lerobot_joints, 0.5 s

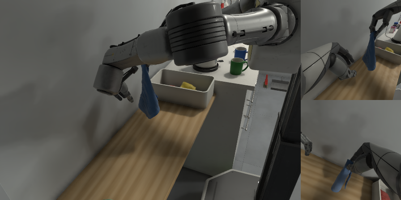R joints 62 21 -64 121 29 -95 105, 552 123 385, 1 36 -93, 100 -2 0, 0, tips 18 47 133, 18 63 136, 6 57 134, -11 55 131. L joints 75 91 -93 109 147 -31 -29, 545 339 342, -22 -46 -86, -84 54 -8, 28, tips 15 -28 134, 24 -72 135, 7 -73 135, -11 -73 131. Torso joints 928. Camera 139 1014 818, 35 -77 -54, -92 -38 -6
{"right_j1.pos": 62.4, "right_j2.pos": 21.3, "right_j3.pos": -64.4, "right_j4.pos": 121.1, "right_j5.pos": 28.8, "right_j6.pos": -95.4, "right_j7.pos": 104.5, "right_grip.pos": 0, "right_thumb_x.pos": 18.1, "right_thumb_y.pos": 47.4, "right_thumb_z.pos": 133.2, "right_index_x.pos": 18.2, "right_index_y.pos": 63.4, "right_index_z.pos": 136.2, "right_middle_x.pos": 6.0, "right_middle_y.pos": 57.4, "right_middle_z.pos": 134.0, "right_ring_x.pos": -11.0, "right_ring_y.pos": 54.5, "right_ring_z.pos": 131.3, "left_j1.pos": 75.4, "left_j2.pos": 90.9, "left_j3.pos": -92.7, "left_j4.pos": 109.0, "left_j5.pos": 147.5, "left_j6.pos": -31.5, "left_j7.pos": -28.9, "left_grip.pos": 27, "left_thumb_x.pos": 14.9, "left_thumb_y.pos": -28.1, "left_thumb_z.pos": 134.2, "left_index_x.pos": 24.5, "left_index_y.pos": -72.4, "left_index_z.pos": 135.1, "left_middle_x.pos": 6.6, "left_middle_y.pos": -72.6, "left_middle_z.pos": 134.9, "left_ring_x.pos": -11.4, "left_ring_y.pos": -73.3, "left_ring_z.pos": 131.3, "t1.pos": 928.0}

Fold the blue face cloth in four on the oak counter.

{"right_j1.pos": 64.3, "right_j2.pos": 21.2, "right_j3.pos": -64.8, "right_j4.pos": 121.0, "right_j5.pos": 30.9, "right_j6.pos": -97.9, "right_j7.pos": 103.2, "right_grip.pos": 0, "right_thumb_x.pos": 21.1, "right_thumb_y.pos": 76.4, "right_thumb_z.pos": 118.2, "right_index_x.pos": 21.0, "right_index_y.pos": 40.4, "right_index_z.pos": 126.7, "right_middle_x.pos": 6.0, "right_middle_y.pos": 50.5, "right_middle_z.pos": 131.0, "right_ring_x.pos": -11.0, "right_ring_y.pos": 54.5, "right_ring_z.pos": 131.3, "left_j1.pos": 61.7, "left_j2.pos": 91.0, "left_j3.pos": -82.6, "left_j4.pos": 107.5, "left_j5.pos": 152.9, "left_j6.pos": -26.9, "left_j7.pos": -23.4, "left_grip.pos": 27, "left_thumb_x.pos": 15.0, "left_thumb_y.pos": -28.0, "left_thumb_z.pos": 134.2, "left_index_x.pos": 25.1, "left_index_y.pos": -73.2, "left_index_z.pos": 135.1, "left_middle_x.pos": 6.6, "left_middle_y.pos": -72.7, "left_middle_z.pos": 134.9, "left_ring_x.pos": -11.4, "left_ring_y.pos": -73.3, "left_ring_z.pos": 131.3, "t1.pos": 927.5}
